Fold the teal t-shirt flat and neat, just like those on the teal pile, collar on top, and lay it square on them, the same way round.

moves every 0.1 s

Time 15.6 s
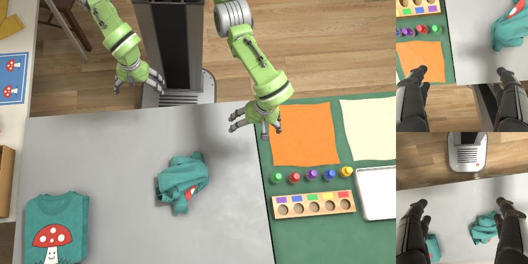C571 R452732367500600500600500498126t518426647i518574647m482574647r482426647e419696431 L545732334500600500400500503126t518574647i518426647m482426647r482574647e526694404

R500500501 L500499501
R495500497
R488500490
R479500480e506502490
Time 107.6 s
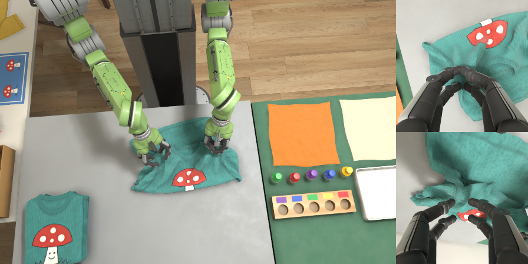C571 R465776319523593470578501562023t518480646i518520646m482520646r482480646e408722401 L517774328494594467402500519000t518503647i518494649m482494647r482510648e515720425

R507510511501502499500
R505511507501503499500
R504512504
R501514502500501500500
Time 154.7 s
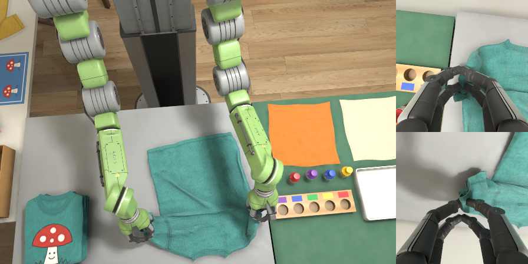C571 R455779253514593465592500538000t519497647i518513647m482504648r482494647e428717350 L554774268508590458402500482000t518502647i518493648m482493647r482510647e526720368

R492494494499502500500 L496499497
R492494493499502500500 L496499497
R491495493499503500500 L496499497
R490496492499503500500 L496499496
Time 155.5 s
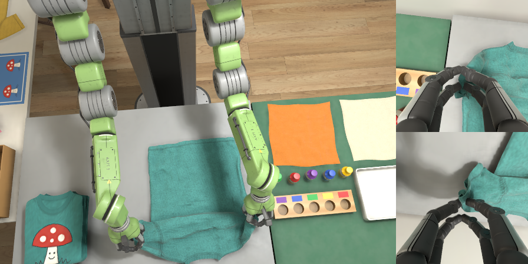C571 R446775245510592462595502530000t519497647i518513647m482504648r482494647e426715345 L550774264508591458402500482000t518502647i518493648m482493647r482510647e525719365

R490498491499502500500 L495499496
R492498494 L497499497
R496498497
hold
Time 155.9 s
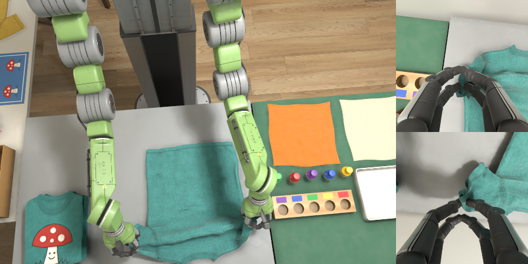C571 R443775241510592461596502528000t519497647i518513647m482504648r482494647e426714343 L549774262508591458402500482000t518502647i518493648m482493647r482510647e525718364

hold
hold
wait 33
R499501502 L502501501
R500503503 L504503502
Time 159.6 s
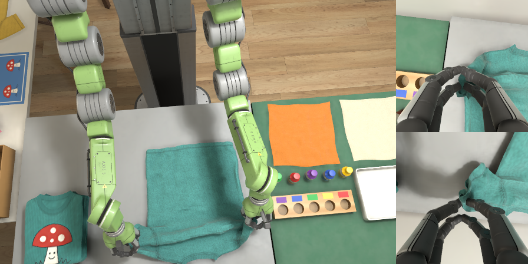C571 R443776242510592461596502528000t519497647i518513647m482504648r482494647e426714343 L550775262507590458402500482000t518502647i518493648m482493647r482510647e525718364

R500505503 L507505502
R500506504 L509506502
R500507504 L509507501
R500507504 L508508502
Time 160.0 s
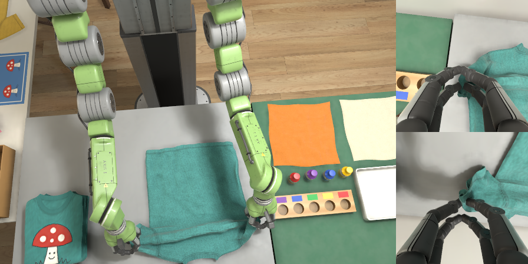C571 R443778243510592461596502528000t519497647i518513647m482504648r482494647e425715344 L553777263507591458402500482000t518502647i518493648m482493647r482510647e527719363

R500508503 L507508502
R501509504 L506508501
R501509504 L506509501
R500510504 L505511501
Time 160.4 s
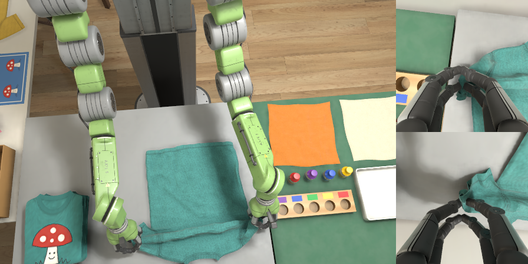C571 R444783244510592461596502528000t519497647i518513647m482504648r482494647e426716344 L556782263507591458402500482000t518502647i518493648m482493647r482510647e528719363

R500511503 L505511501
R500511503 L504510501
R500510503 L502509502
R500507503 L501506501
